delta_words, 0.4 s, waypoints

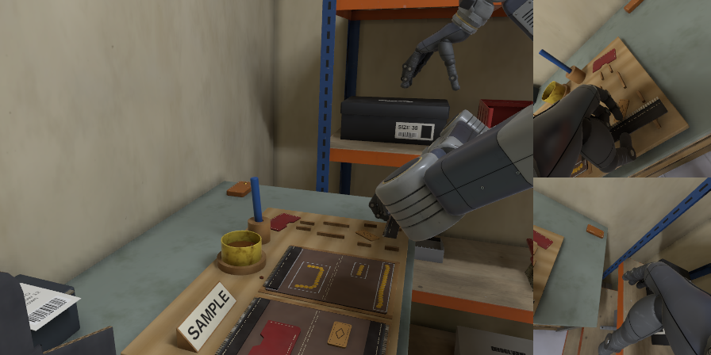R 380 79 1001, 0 100 0, -76 0 65, 96, tips 15 -12 123, 21 106 124, 4 106 125, -13 107 122, -28 104 102. L 271 358 830, 0 100 0, 93 0 -37, 12, tips 18 -27 107, 18 -65 109, 7 -45 63, -10 -41 57, -22 -41 51. Base. Camera 1229, 0 29 96, 100 0 0

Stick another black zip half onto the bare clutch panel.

R right 0 tipaway 0 L left 7 near 20 cw 17 close 12t500491495i502511495m500500501r500499499l500500500 B500500500
